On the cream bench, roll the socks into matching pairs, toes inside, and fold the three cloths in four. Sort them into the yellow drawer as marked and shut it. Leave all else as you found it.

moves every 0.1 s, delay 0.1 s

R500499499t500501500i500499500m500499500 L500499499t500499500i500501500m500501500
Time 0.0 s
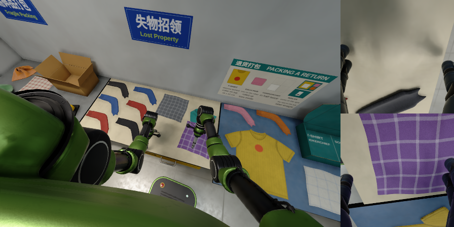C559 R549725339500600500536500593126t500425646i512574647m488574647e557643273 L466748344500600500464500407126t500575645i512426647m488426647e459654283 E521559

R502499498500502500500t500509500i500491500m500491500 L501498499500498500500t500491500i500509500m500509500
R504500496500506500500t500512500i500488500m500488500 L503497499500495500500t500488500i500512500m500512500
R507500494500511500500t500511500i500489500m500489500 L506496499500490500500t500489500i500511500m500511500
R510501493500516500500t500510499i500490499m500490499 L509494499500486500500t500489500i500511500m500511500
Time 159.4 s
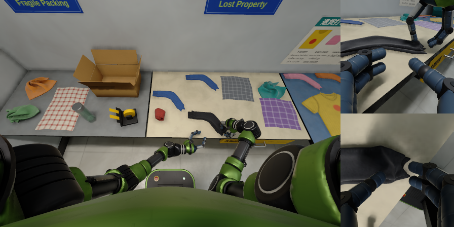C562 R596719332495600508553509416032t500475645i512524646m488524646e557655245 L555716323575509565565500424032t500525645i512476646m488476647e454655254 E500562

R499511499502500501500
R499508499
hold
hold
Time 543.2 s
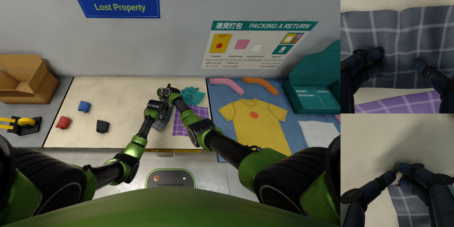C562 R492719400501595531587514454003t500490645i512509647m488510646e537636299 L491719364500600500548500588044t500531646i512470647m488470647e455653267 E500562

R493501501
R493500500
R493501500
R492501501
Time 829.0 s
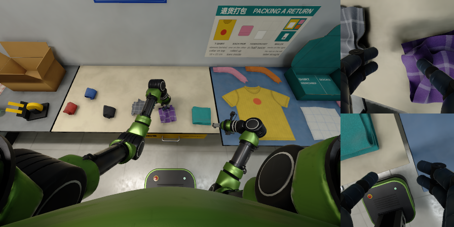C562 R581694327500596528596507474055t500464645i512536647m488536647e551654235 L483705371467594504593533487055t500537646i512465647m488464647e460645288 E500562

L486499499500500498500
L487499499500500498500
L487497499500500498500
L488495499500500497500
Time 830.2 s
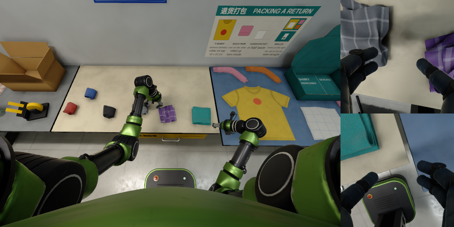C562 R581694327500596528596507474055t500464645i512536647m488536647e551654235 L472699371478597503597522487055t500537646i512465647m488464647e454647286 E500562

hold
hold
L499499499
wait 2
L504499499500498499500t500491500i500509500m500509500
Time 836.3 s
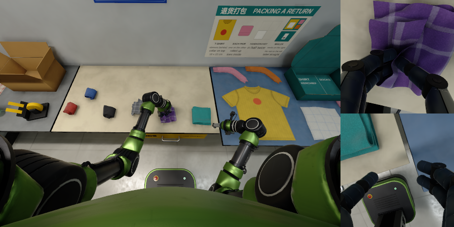C562 R581694327500596528596507474055t500464645i512536647m488536647e551654236 L494711360500600500597500524000t500505647i512491647m488490647e454652272 E500562

Li500507499m500507499
Li500508499m500508499
Lt500494497i500504498m500504498
Lt500489495i500507496m500507496
Lt500484493i500509495m500510495
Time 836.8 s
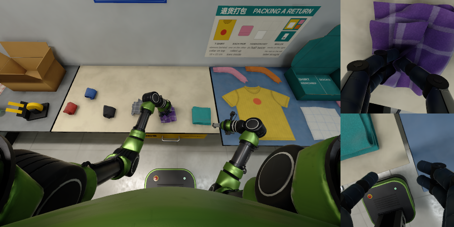C562 R581694327500596528596507474055t500464645i512536647m488536647e551654236 L494711360500600500597500524000t500507647i512494648m488494648e455652272 E500562

Lt500484493i500511495m500511495
hold
hold
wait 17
L499497499501500498500
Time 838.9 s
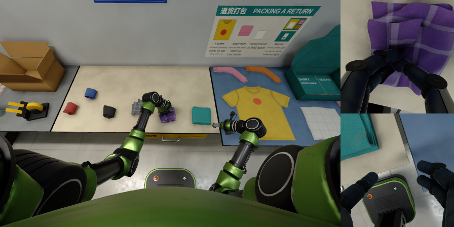C562 R581694327500596528596507474055t500464645i512536647m488536647e551654236 L494711360500600500597500524000t500504647i512494647m488494647e454652272 E500562

L498494499501500496500
L496491498501501494500
L495489498502502492500
L494488498502502490500
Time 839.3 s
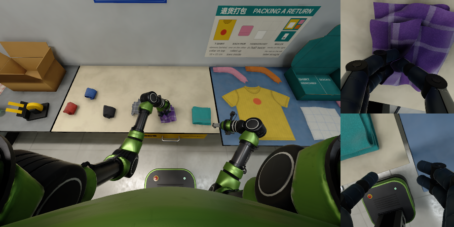C562 R581694327500596528596507474055t500464645i512536647m488536647e551654236 L494709360505600500597495524000t500504647i512494647m488494647e454652271 E500562

L493488498503502489500
L492488497503502487500
L490489497503502485500
L488491496503502483500
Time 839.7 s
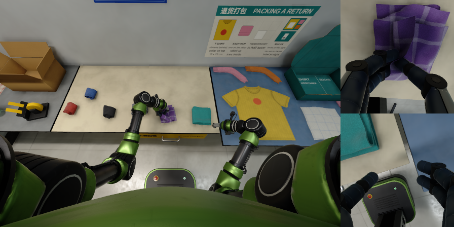C562 R581694327500596528596507474055t500464645i512536647m488536647e551654236 L492705359519598504596480521000t500504647i512494647m488493647e451653268 E500562

L487493496504503482500
L489495496504502484500
L491496497503501487500
hold
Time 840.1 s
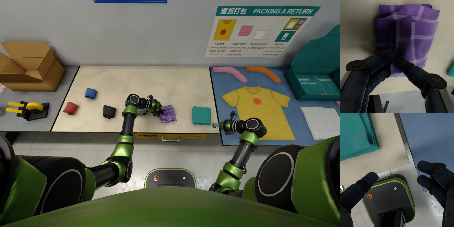C562 R581694327500596528596507474055t500464645i512536647m488536647e551654236 L488702358539592507590460517000t500504646i512494647m488493647e448654265 E500562

hold
L500499499500501499500
hold
hold
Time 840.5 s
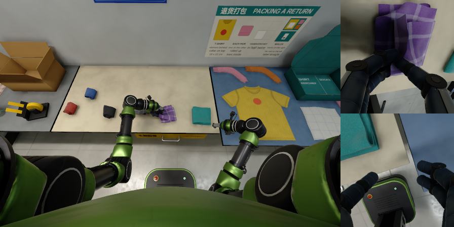C562 R581694327500596528596507474055t500464645i512536647m488536647e551654236 L487702358543590507588456516000t500504646i512494647m488493647e448654265 E500562

hold
L499500499501498498500
L498501499502495495500
L496503498503492491500
L496503499504490487500
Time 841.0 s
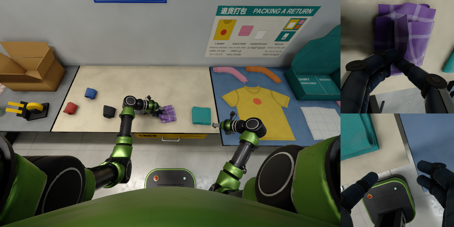C562 R581694327500596528596507474055t500464645i512536647m488536647e551654236 L487702358545589509587454517000t500504646i512494647m488493647e448654264 E500562

L496504498504489485500
L496504498504489485500
L496505498505488485500
L497506498506488485500
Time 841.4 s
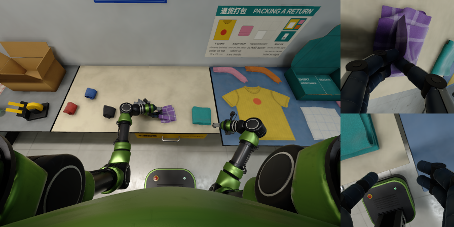C562 R581694327500596528596507474055t500464645i512536647m488536647e551654236 L486703358558580519575439525000t500504646i512494647m488493648e447655258 E500562

L497507498507488485500
L497507498507489486500
L497506498506491488500
L498504499505493491500
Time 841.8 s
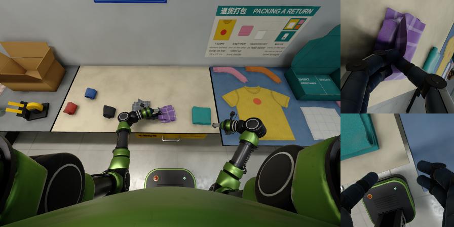C562 R581694327500596528596507474055t500464645i512536647m488536647e551654236 L485705358567566533559425530000t500504646i512494647m488493648e447655253 E500562

L499502499503496495500
hold
L500500499
hold
